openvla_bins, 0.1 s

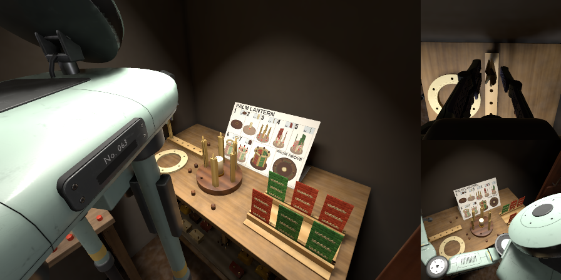R -250 -128 1133, -10 76 64, 67 -42 61, 34. Base. Camera 631, -7 -85 -52

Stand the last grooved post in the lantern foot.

128 128 128 128 128 128 0 128 128 128
